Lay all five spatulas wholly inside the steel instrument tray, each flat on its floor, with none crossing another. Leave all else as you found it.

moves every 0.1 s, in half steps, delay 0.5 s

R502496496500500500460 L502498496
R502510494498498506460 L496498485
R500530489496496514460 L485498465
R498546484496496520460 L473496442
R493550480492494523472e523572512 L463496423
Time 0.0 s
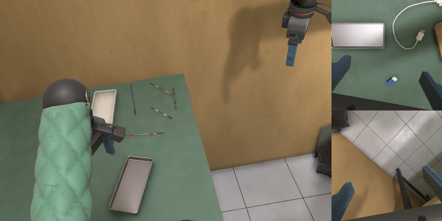C544 R579657463500600500456500410110e706601464 L443656366500600500456500410110e470620243

R489550476490494524500e523544501 L459498413e499510441
R484544471489494526500e517536501 L455498407e504506441
R470544468486494527500e505552509 L455496407e503508442
R453546462481494529500e489576521 L456496409e506510446
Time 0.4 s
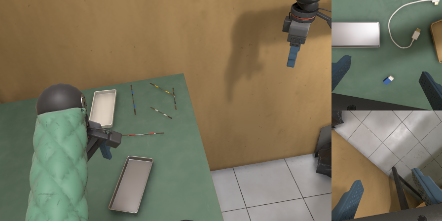C544 R578660462495600498458496409078e708608465 L441656362500600500456500410110e470620240

R440540461480494526500e466614533 L459498417
R435524463483494519500 L465498429
R434514467486494513500 L469496436
R433510469487494510500e413668534 L474498443
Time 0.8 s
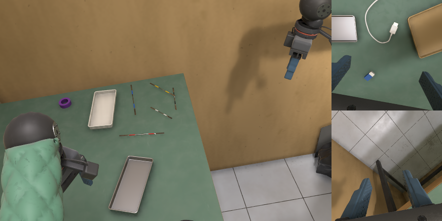C544 R575671457478597491463483409050e714620466 L433656345500600500456500410110e470621225

R434504472491496507500e406642525 L483498458
R428498469493496506500e389638520 L488496467
R419502471492494503500e370636514 L491498476
R413498475494494499500
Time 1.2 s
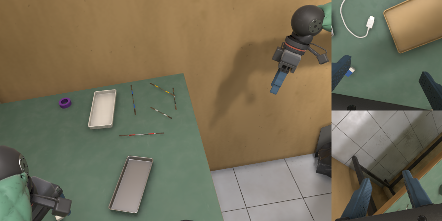C544 R561680449461589475473463411050e710638471 L423656326500600500456500410110e472623212

R404500474497494497500 L503498499
R399498476502492494500
R398498478506492492500 L502496496
R401500481508492491500
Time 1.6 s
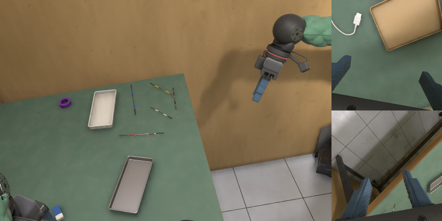C544 R548682444458585468477456413050e692668476 L419656318500600500456500410110e473624206

R402502484511490490500
R403504489514490488500
R404506491517490486500
R402510495520488485500
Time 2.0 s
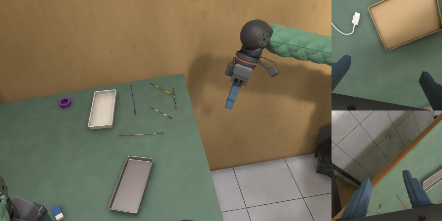C544 R525682438463586464482455413050e662687477 L419656317500600500456500410110e473624205

R401512497522488483500
R404516500524488484500e376466464
R408516502527488483500e392432473
R407520503529486482500e399404476
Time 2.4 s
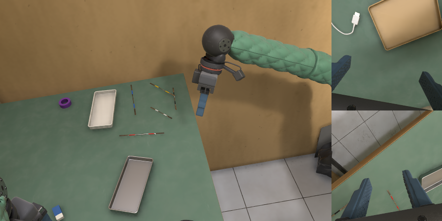C544 R503684435474591469485464408050e631691473 L418656317500600500456500410110e474624205

R423516508526488485500e416406477
R446512509519490491500e436434477
R470506509513494495500
hold
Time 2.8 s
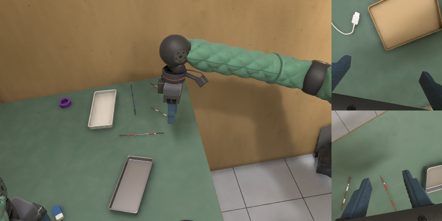C544 R481688435489598482490481402050e604686467 L418656317500600500456500410110e474624205

hold
hold
R502498501
hold
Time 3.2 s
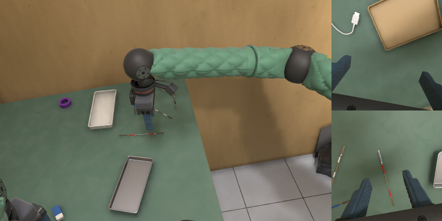C544 R466691435499600497497497400050e587667463 L418656317500600500456500410110e474624205

L503496499
L504494500
R504496500
hold
hold
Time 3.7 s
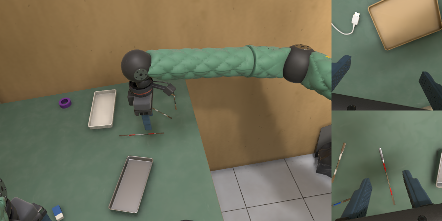C544 R465691436500600500498500400050e586666462 L418656317500600500456500410110e474624204

hold
R477504503500500500476
R456514505
R457524503
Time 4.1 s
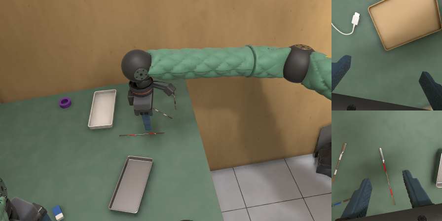C544 R465691436500600500498500400050e586666462 L419656317500600500456500410110e474624204

R474530504
R490538502
R499542502 L504494500
R502538501
R503528499
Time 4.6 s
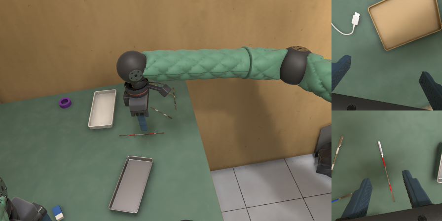C544 R461693437500600500498500400040e582666459 L419656316500600500456500410110e474624204

R503520499
R502512501
R502504501
hold
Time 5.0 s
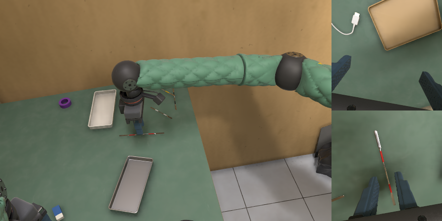C544 R457701437501600500498500400026e580669457 L419656317500600500456500410110e474624204

R503498499
hold
hold
hold
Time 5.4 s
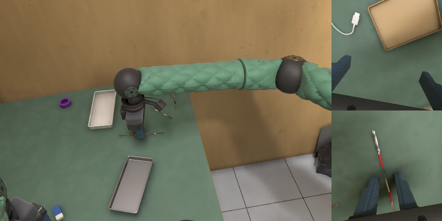C544 R457707437500600500498500400026e580672457 L419656317500600500456500410110e474624204

hold
hold
R502496501500500500473
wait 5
R503470499e485484494
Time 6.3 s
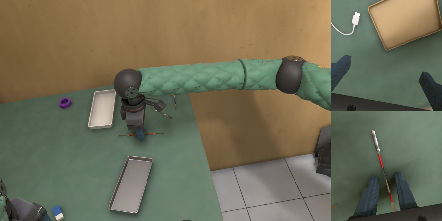C544 R457707437500600500498500400026e581672457 L419656317500600500456500410110e474624204

R503448497500502500500
R504446486500516500500
R504464471500532500500
R500470454500548500500
R500474444500560500500e472502479
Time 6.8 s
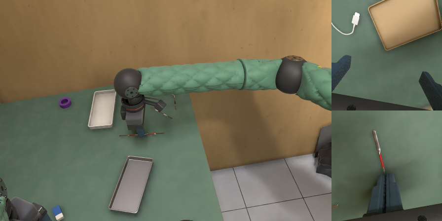C544 R457707437500600500498500400002e580672457 L419656317500600500456500410110e474624204

R502482440500566500500e478484486
R502486440500568500500e478484486
R504492441500568500500e476504481
R504496441500568500500e477500482
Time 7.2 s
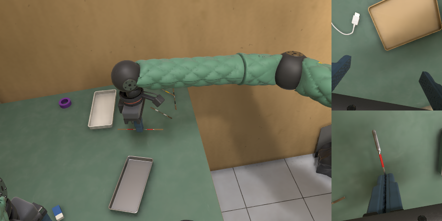C544 R457698434500600500486500401002e579668457 L419656317500600500456500410110e474624204

R502498440497568501500e480482487
R503498438497568501500
R502502440500566500500
R502506440500566500500
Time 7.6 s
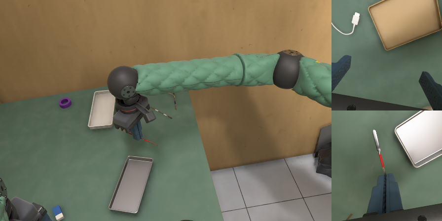C544 R457694422500600501442501418002e576665455 L419656317500600500456500410110e474624204

R502510440500568500500
R503512442500566500500e474522474 L504496502
R504510456500552500500e479518478
R505508467499536502500e482518481
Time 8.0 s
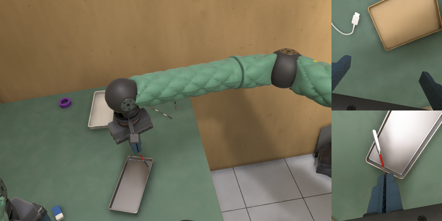C544 R457694409500600500410500457002e573663454 L419656317500600500456500410110e474624204

R503504484499518502500e488510488
Re491504492
R502496501498502499500
hold
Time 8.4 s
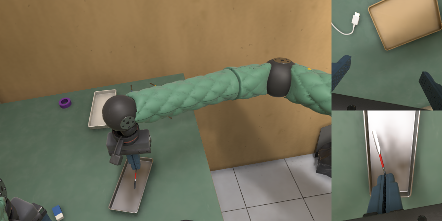C544 R457696397500600500400500499002e569667449 L419656317500600500456500410110e474624204

R504498502500500500500
hold
hold
hold
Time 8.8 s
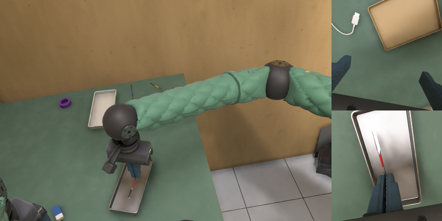C544 R457698391500600500402500522002e567668448 L419656316500600500456500410110e474624204

R504496502
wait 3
R505500489
R509504480
R509510480
R507514488500498500500
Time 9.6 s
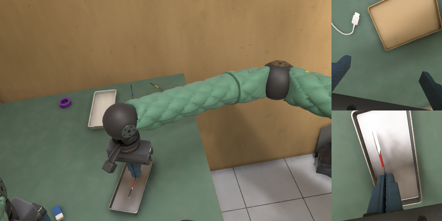C544 R457698392500600500403500523002e568668448 L419656317500600500456500410110e474624204

R505520493
R503524499
R502520501
R502512501
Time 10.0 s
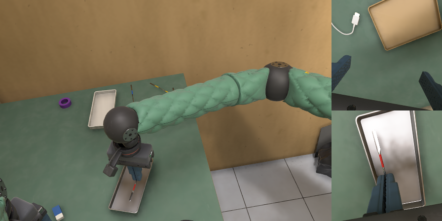C544 R458699389500600500403500523002e567669448 L419656317500600500456500410110e474624204

R502506501
R504502502500500500510
hold
hold
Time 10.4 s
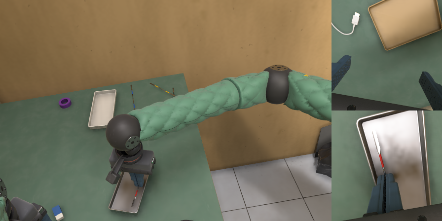C544 R458704388500600500402500522002e567672447 L419656317500600500456500410110e474624205

hold
hold
hold
R502478501
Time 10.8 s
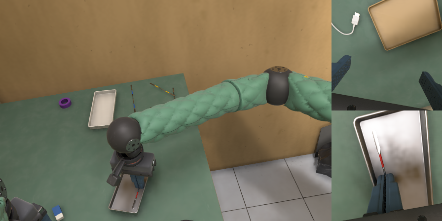C544 R458706388500600500402500522002e568673447 L419656316500600500456500410110e474624204

R503460503
R505450524499494502500
R511454550500486500514e514462519
R514462578500478500500e525460528
R517472597500472500500e536472533
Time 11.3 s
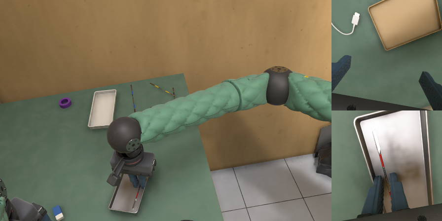C544 R458706388500600500402500522012e568673447 L419656316500600500456500410110e474624204

R518486604500470500500
R518494606500470500500
R517496603500470500500
R518496604500470500500
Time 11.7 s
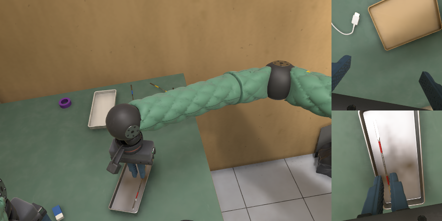C544 R459698391500600500402500518012e570667450 L419656316500600500456500410110e474624205

R520496605500470500500e531492520
R519498606500470500500e530492517
R518496604502470501500e520492513
R518498604502470501500e521498511
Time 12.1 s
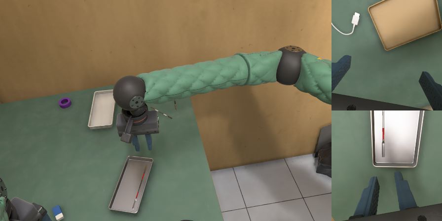C544 R462694415500600500400500495026e579663458 L419656317500600500456500410110e474624204

R517498603500470500500e514496508
R517496603500470500500
R518498604502470501500
R518498604502470501500
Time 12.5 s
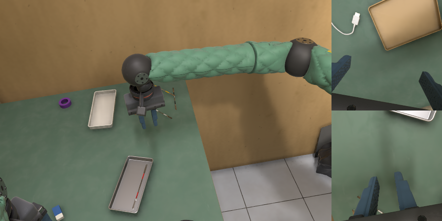C544 R465694435500600500403500475026e588661464 L419656317500600500456500410110e474623204

R518504604500470500500
R518510599500470500500e494496498
R514512580502476501500
R509508554502484501500
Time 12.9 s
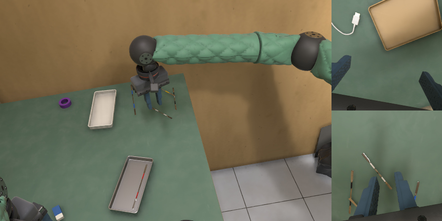C544 R469694460500600500413500451026e595659468 L419656317500600500456500410110e474624204

R505504524
hold
hold
hold
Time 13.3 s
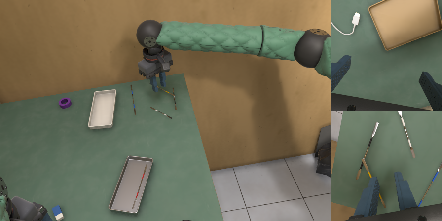C544 R473696483500600499426500433026e598658469 L419656317500600500456500410110e474624204

R503496499
hold
R502496496
R500496496500498500500
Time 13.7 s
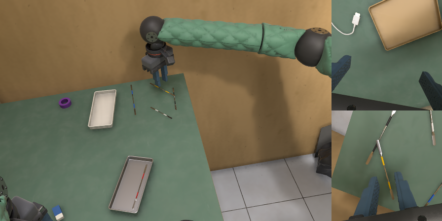C544 R474697491500600500431500427026e599657470 L419656317500600500456500410110e474624204

hold
hold
hold
R498518506
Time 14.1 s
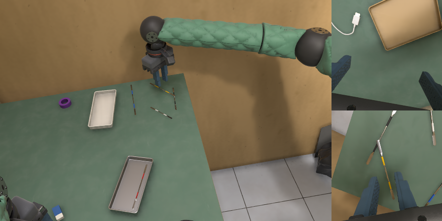C544 R474697491500600500431500428026e599657470 L419656317500600500456500410110e474624204

R495538511
R496542509
R500530504
R503514499
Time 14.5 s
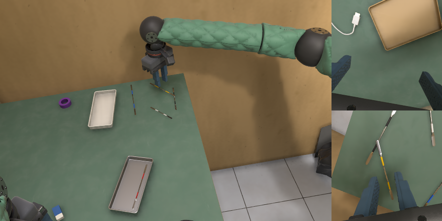C544 R474697490500600500432500427026e599657470 L419656317500600500456500410110e474624204

R503504497
hold
hold
R501498498500500500474
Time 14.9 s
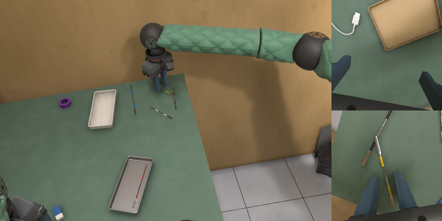C544 R473704492500600500432500427026e597660469 L419656317500600500456500410110e474624204

hold
hold
hold
hold
hold
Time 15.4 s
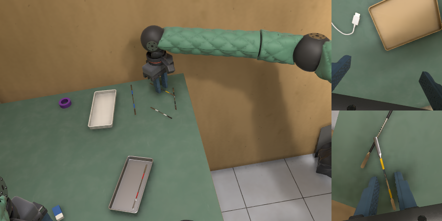C544 R473707492500600500432500427026e598662469 L419655317500600500456500410110e474624204

R503478499
R501458494
R494446473500508500500e474478489
R486444446500516500500
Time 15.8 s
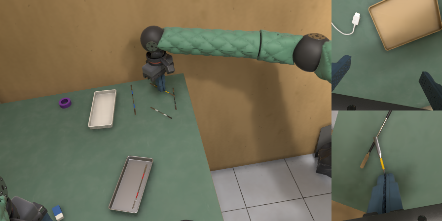C544 R473707492500600500432500427002e598662469 L419656317500600500456500410110e474624204

R478454419500524500500
R472470399500532500500
R469484391500534500500
R469492389500534500500e453510473
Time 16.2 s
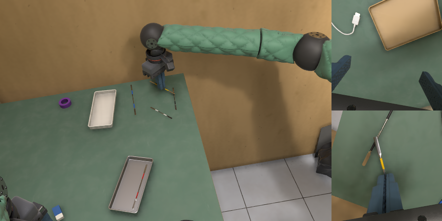C544 R473704492500600500432500427002e598660469 L419656317500600500456500410110e474624204

R471496391500534500500e449506472
R471496391499534502500e448514469
R469496389497536501500e443514465
R471498391498534499500
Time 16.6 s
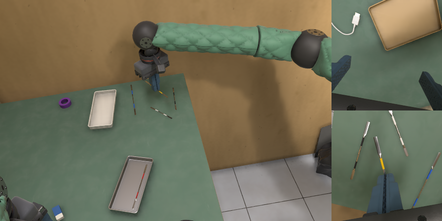C544 R468694476500600500420500440002e594657467 L419656317500600500456500410110e474624204

R471498391500534500500
R471498391500534500500
R472498392500534500500e439512454
R473500395500534500500e442510453
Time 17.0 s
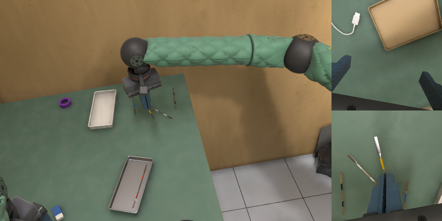C544 R462694453500600501407500463002e587659463 L419656317500600500456500410110e474624204

R472504394499534502500e439512450
R472512399499532502500
R478514419500526500500
R486514442500518500500
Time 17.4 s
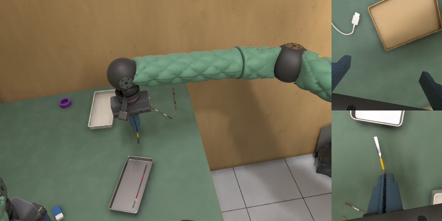C544 R455694429500600500401500488002e576661456 L419656317500600500456500410110e474624204

R494506473499510502500
hold
hold
hold
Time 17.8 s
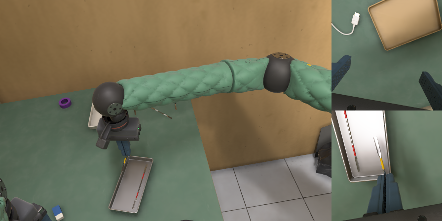C544 R449695409500600500401500510002e566662448 L419656316500600500456500410110e474624204

R508502475
R515506456
R514510458
R509514473 L504496502
